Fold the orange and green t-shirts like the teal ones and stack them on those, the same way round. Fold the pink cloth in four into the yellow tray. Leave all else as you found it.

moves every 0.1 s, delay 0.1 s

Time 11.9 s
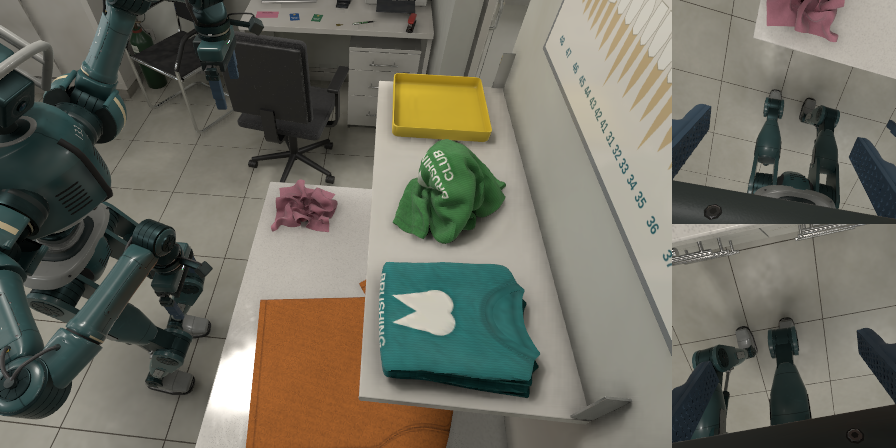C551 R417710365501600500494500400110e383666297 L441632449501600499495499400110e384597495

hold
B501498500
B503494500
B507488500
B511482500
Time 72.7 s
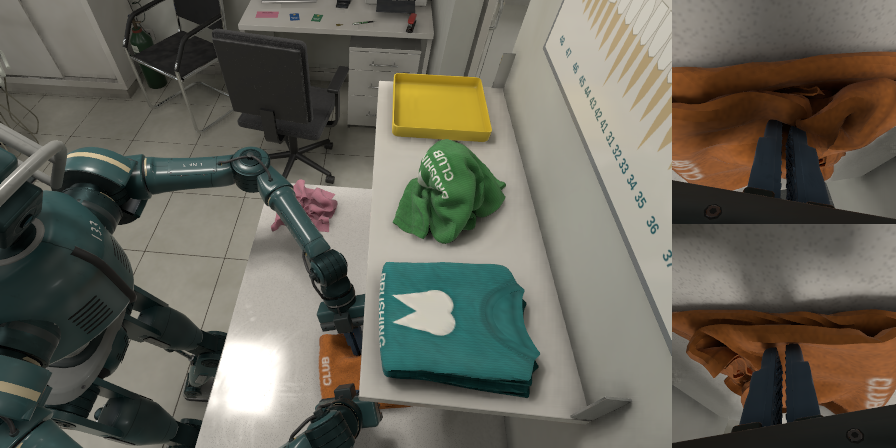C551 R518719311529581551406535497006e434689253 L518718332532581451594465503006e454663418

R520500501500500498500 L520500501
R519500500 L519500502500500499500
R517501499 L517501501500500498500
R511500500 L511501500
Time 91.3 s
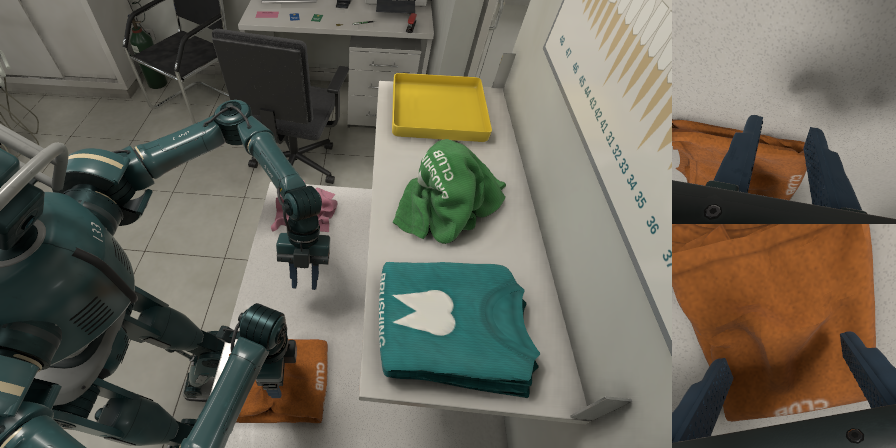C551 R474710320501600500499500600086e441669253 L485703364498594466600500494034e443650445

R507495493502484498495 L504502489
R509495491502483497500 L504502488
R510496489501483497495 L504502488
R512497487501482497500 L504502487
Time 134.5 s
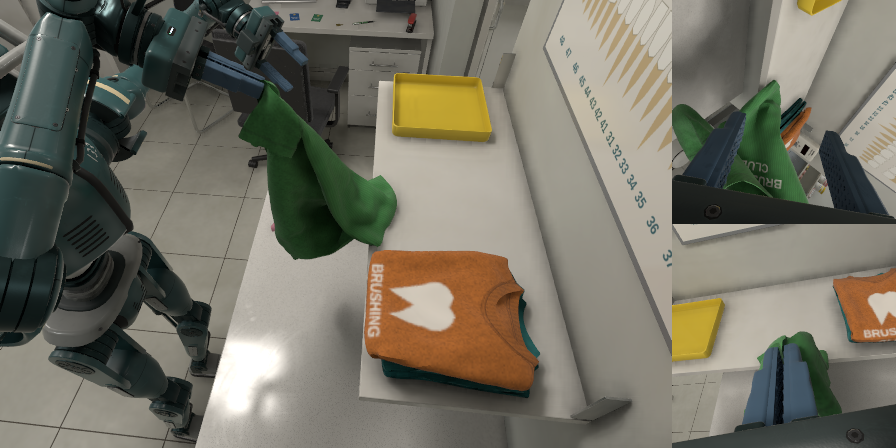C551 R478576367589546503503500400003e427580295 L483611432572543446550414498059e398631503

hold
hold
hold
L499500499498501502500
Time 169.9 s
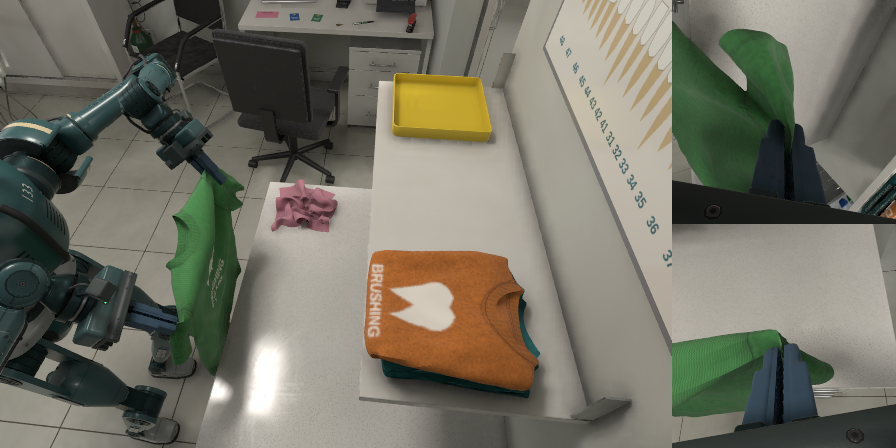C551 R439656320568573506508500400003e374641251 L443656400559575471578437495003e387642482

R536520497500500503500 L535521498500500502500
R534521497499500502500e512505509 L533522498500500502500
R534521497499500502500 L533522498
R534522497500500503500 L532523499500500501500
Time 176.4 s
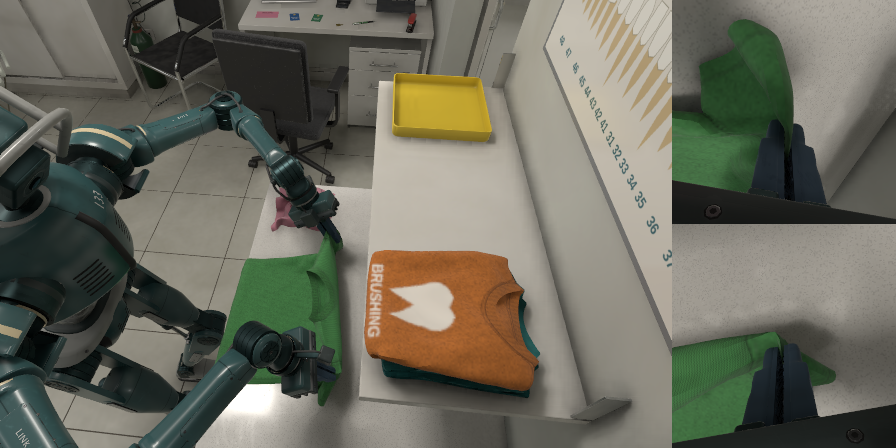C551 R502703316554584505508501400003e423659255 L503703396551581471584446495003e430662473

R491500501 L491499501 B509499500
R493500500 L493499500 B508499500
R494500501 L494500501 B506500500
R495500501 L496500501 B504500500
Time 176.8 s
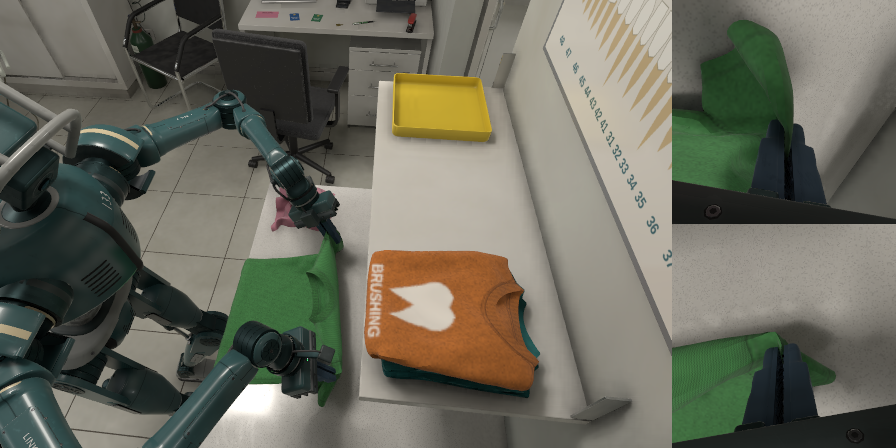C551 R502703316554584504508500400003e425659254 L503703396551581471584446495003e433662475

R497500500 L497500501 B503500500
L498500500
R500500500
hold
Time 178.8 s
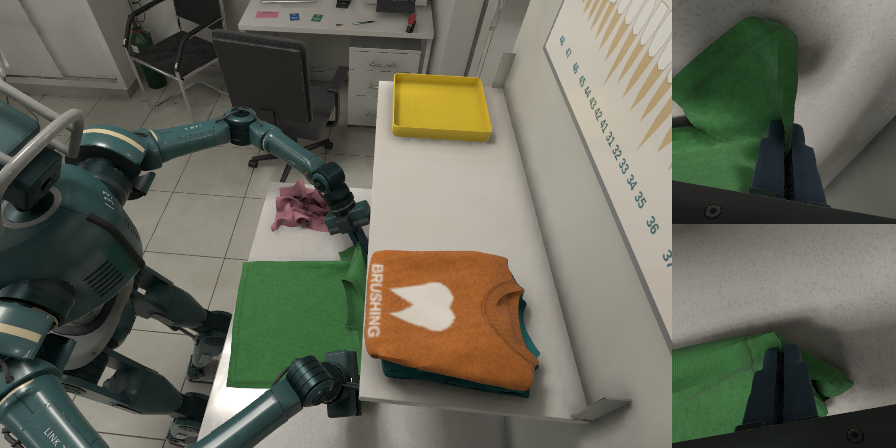C551 R522713314549584523508522403003e431666259 L524713394543578454586449495003e439669466

R527509497502500500500 L528510498498501501500
R526509497502500501500 L527508497498501500500
R526508497502500501500 L526507498498501500500
R524507497 L524507498
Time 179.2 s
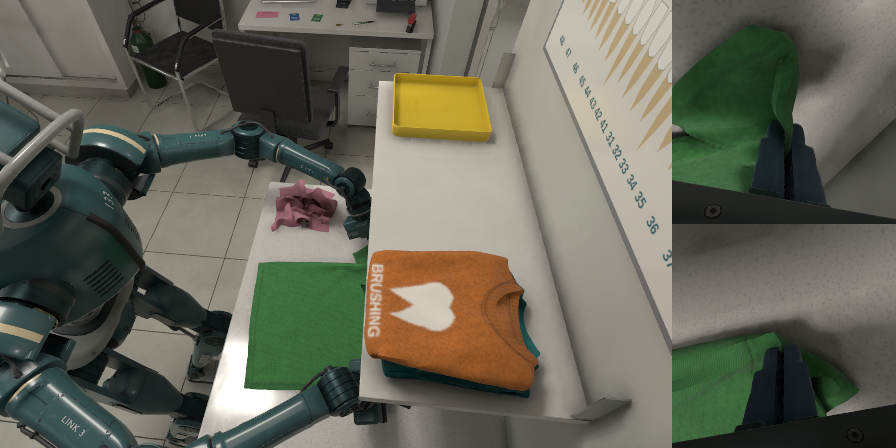C551 R533717313548584526508525404003e436668267 L535717393542577451586450495003e445672456

R522506498 L521506498
R519505498 L519505498500500500500
R515503498500500499500 L516503499
R509502498 L509502499
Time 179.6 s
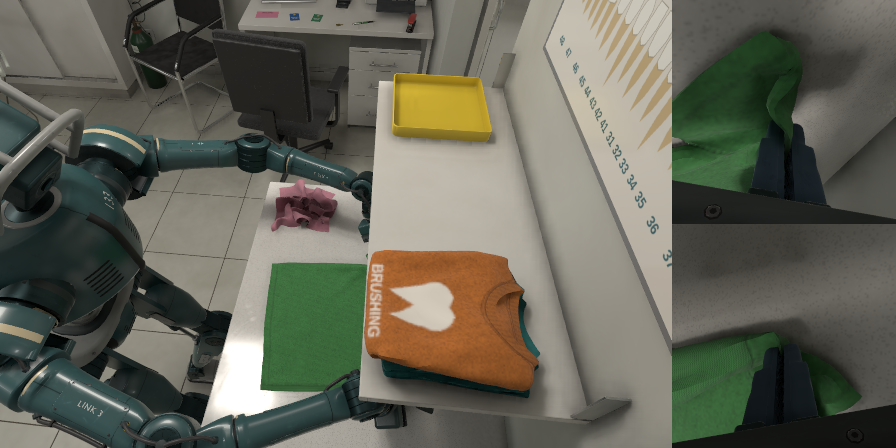C551 R542720312548584526508526404003e442669278 L544720392541576450587450495003e450673445

hold
L501500501
hold
hold
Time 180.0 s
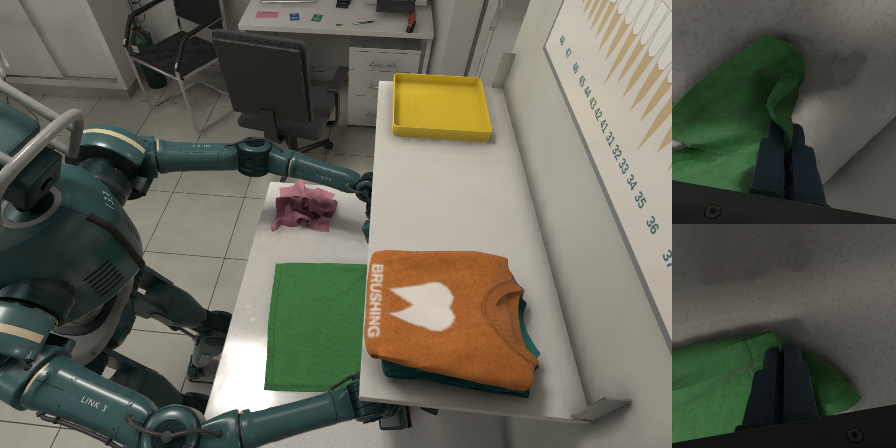C551 R543720312548584526508526404003e443670281 L546720392541576450586450495003e451673441

R500500498500500500510 L502499500500500500508
R500501497500500500523 L503499500500500500519
R500501496 L504500499
R500501497500500500512 L505500499
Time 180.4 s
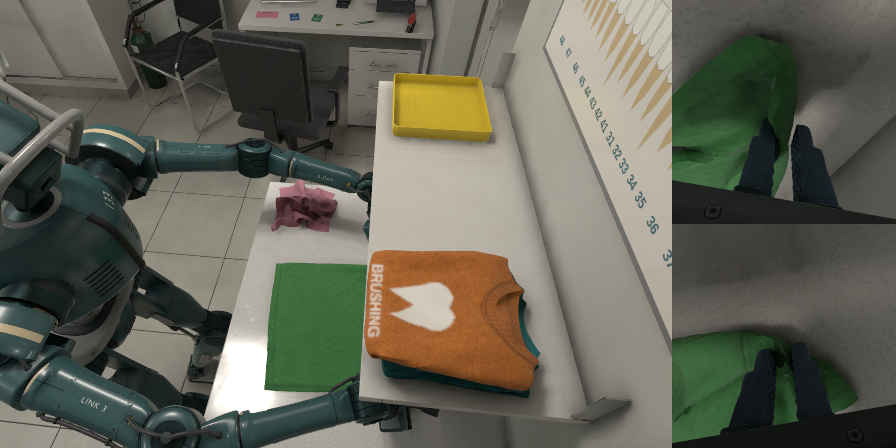C551 R543720311548584526508526404015e443670281 L546720392541576450586450495014e451673439

R502500495499501497500 L509499499501499496500
R503499494497502494500 L512499499502499492500
R504498493496502492500 L512500499502498490500
R504498494497502492503 L512499499502498490500
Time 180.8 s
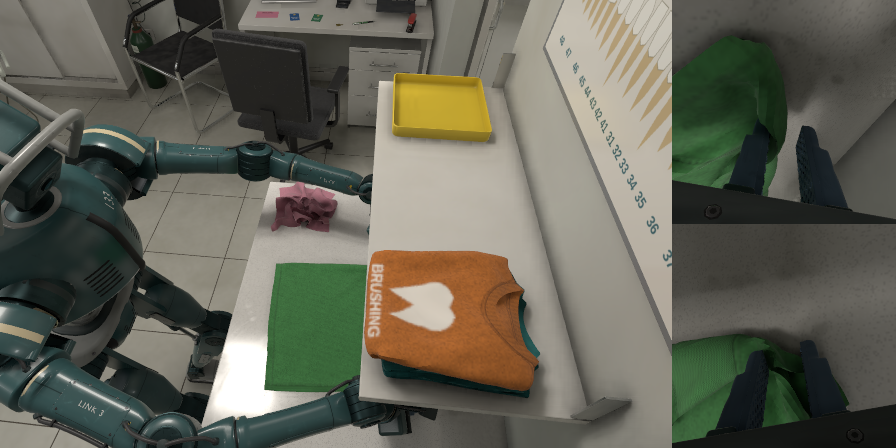C551 R544720309553581523508523403027e442670278 L550720392547574452583444495022e452673437

R504498493497502492500 L513498500502498490500
R503497494497501492500 L512496498501499491500
R500489498497500494500 L506490496500500493500
R496482501498498497500 L500483495498502496500
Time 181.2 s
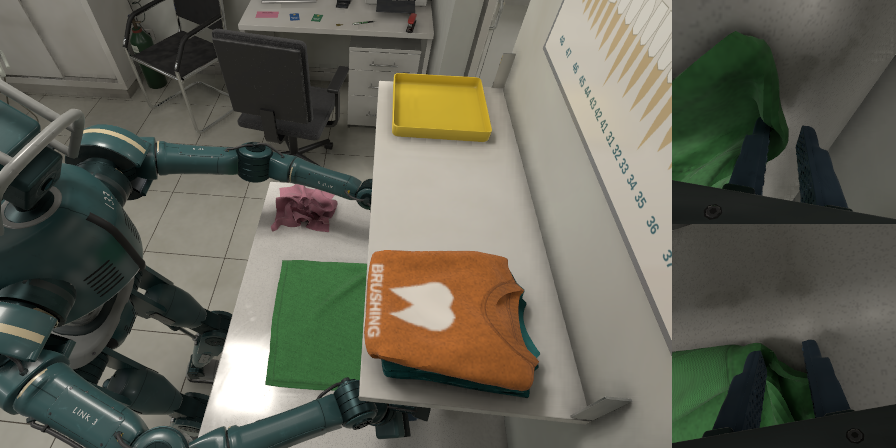C551 R545719307562576519508518402030e439670273 L555719391557569455576435495022e451674437

R494477503499497498500 L496478496496503497500
R493477503499497498500 L495477495496503498500
R493477504498497498500 L496477494496503498500
R494480503498497499500 L496479494497503498500
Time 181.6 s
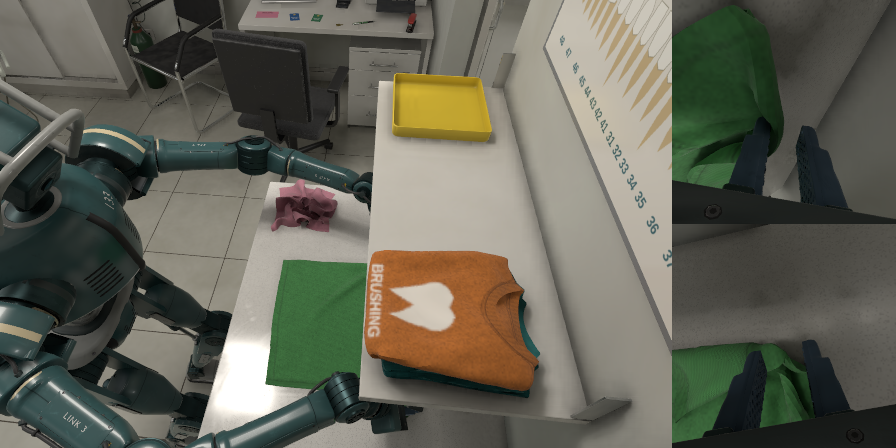C551 R543710307564574519512516402030e438667269 L554711389558564450572431496022e451673442

R497487502 L497487497498502499500
hold
R500500500
R500500500
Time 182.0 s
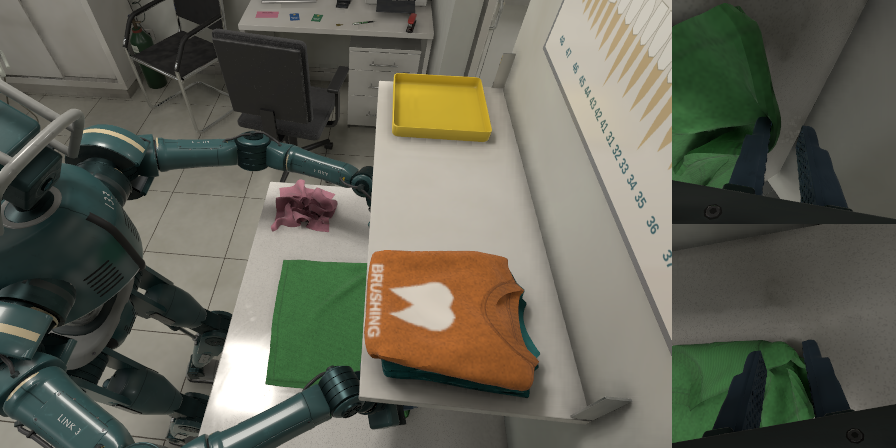C551 R542705308565574520514514402030e437664267 L553705388558561447571429496022e450671444

R500500500500500500508
R495499503 L498500502
R487497508498500501520 L495499506
R479494514497500502500 L492498511
R474493519497500502518 L489496513
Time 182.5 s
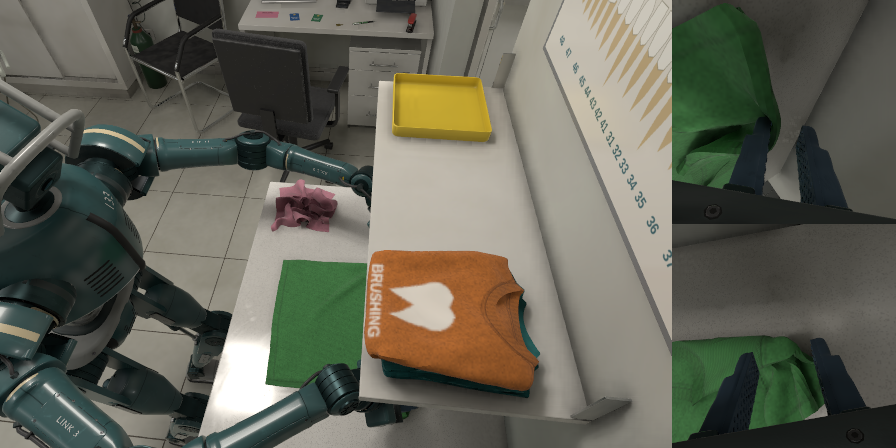C551 R539704310564574519514513402047e436664265 L552705389558562447571429496022e450671446

R472494522496499502500 L487496514
R471495525495499503518 L486495514500500502500
R472496528496500504500 L484495514501500504500
R473499531496501505513 L483494513501500505500
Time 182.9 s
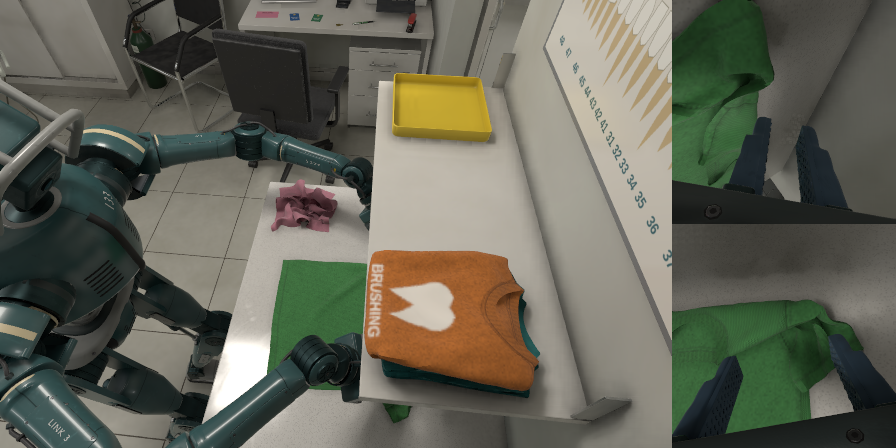C551 R528702318562577515515508401074e434661263 L547703394558562447571430496022e446671455

R476500531496502505500 L482494512501499506500
R478501533497502506509 L482493511501499506500
R480501533497503506500 L482492511501499506500
R483501533497503506505 L483492509501500506500
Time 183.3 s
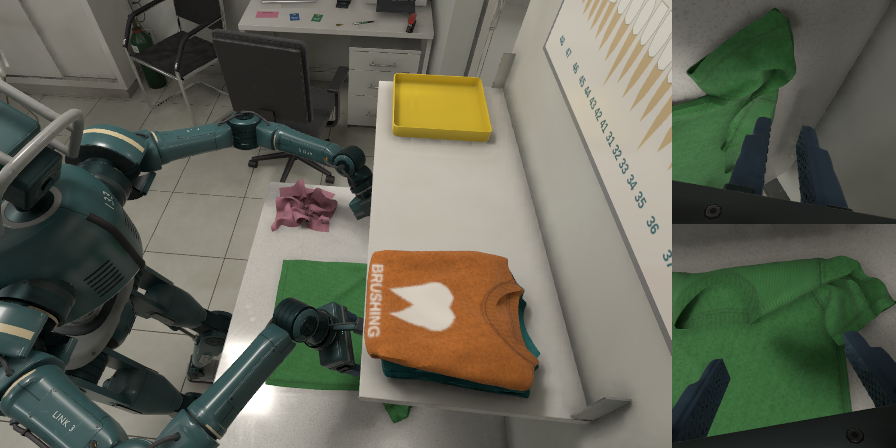C551 R518701329558581510512504401091e438658268 L540701399554566448576435496022e443668462

R486500530498502505500 L485493507501500505500
R489501526498502504500 L487494505501500504500
R493501517499501503500 L491496504501499503500
R497501509
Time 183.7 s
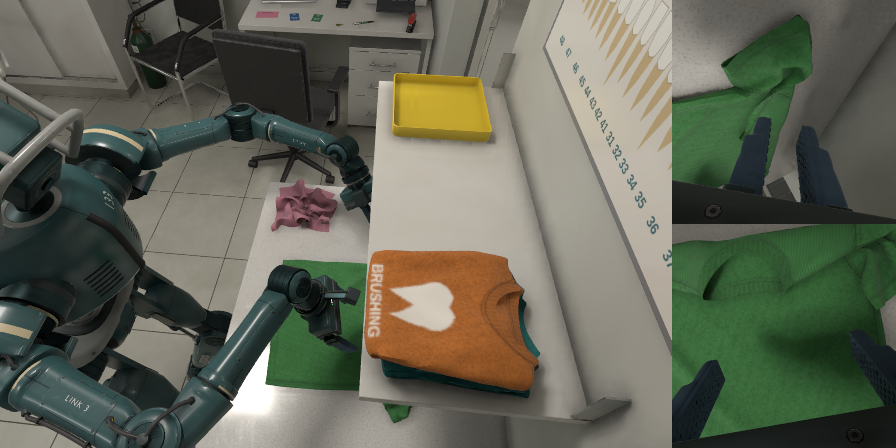C551 R511702344551586505508500400100e442656277 L533697403549571450581441495022e440666466

L499501500
R500500499500500500500
L500500500500500500503
R501500500 L498500500502502500500
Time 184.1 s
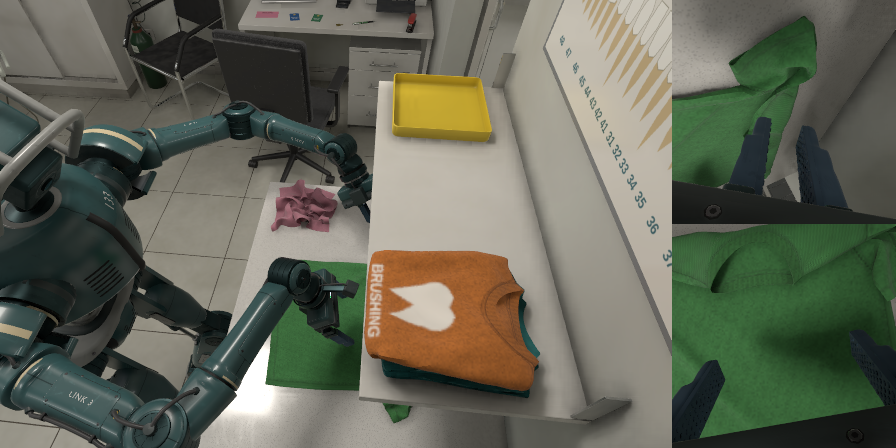C551 R510702346550587504508500400100e443656279 L532697403548572450582443495022e440665467

R503500502 L494500501505504501506
R505501503500500501500 L491501501507505501500
R505501503500501501503 L489502501509505501504
R505501504 L488502500510506502500
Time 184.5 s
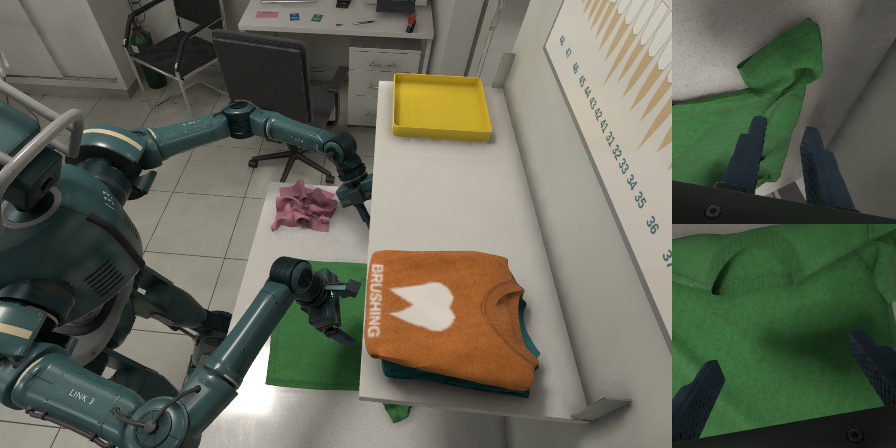C551 R511702346549587504508500400100e443656280 L530697403545576453582444488028e440664467

R505502504500500501500 L487502499511507502505
R506503503500500501500 L485502498511508502500
R507502504500501501500 L484503497512509502505e503489497
R507502504500501501500 L483503497513509502500
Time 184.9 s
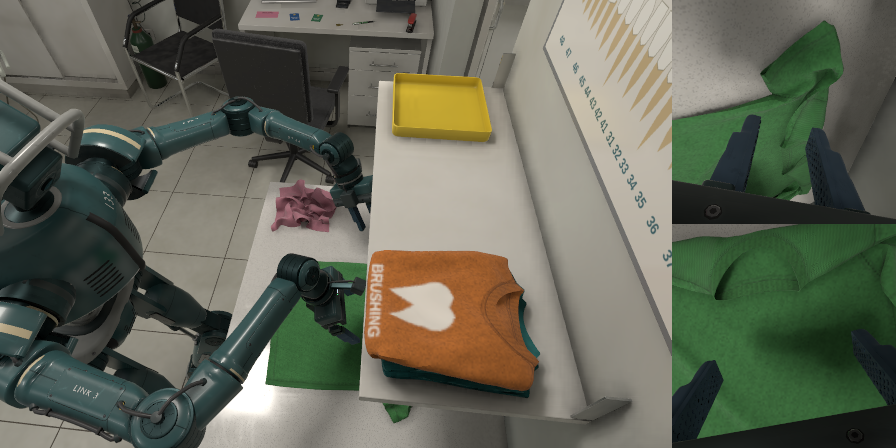C551 R513703348548587504507500400103e445657283 L524698403539583461581449472037e440661467

R507503504500501501503 L482503496514509502506
R507504504500500501500 L480504495514509502500
R507504504500500501500 L479504493514510502506
R507504504500501501500 L479504493515510502500
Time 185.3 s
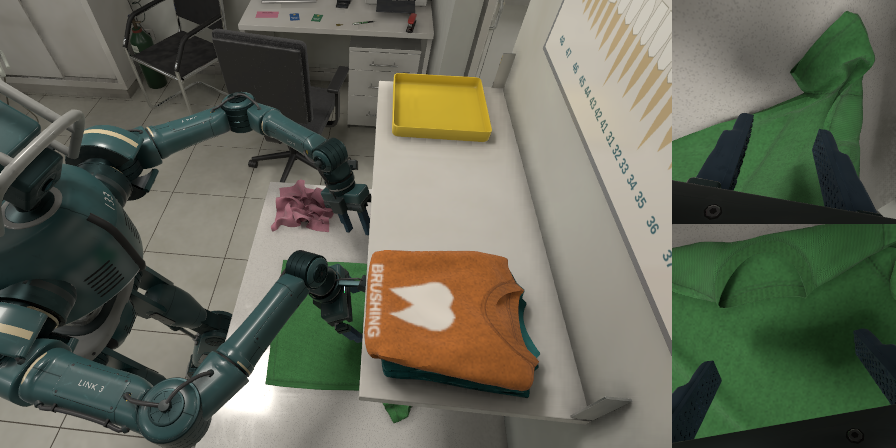C551 R516704349547588503506500400106e446657287 L516700401532591473577458452048e442657465

R507504504500501501500 L479504492516510503505
R507505503500501502500 L478504491516510503500
R506505503500501502503 L477504491515510502509
R506505503 L476504489513512501500
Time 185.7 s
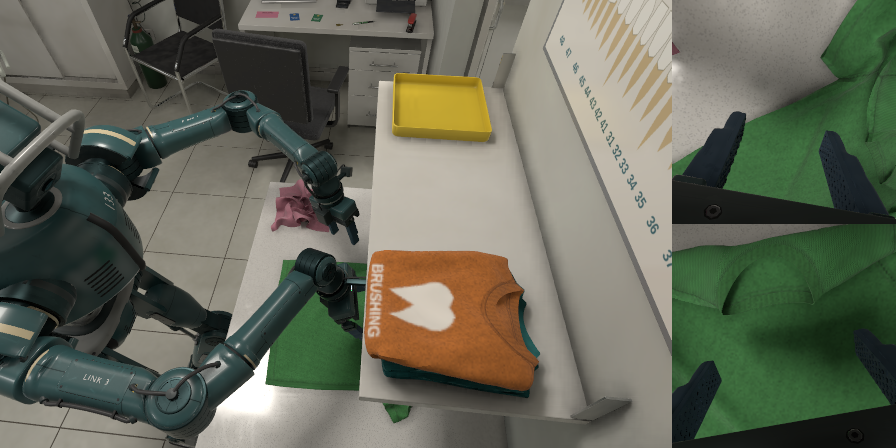C551 R519706351545589502505500400106e447658291 L507702398526596490570474434059e444654461

R506505504 L475504486510515500508
R507505503500501501500 L474505482508517499500
R507505503 L472505479506518499508
R506505503500501501500 L471506476506518499500
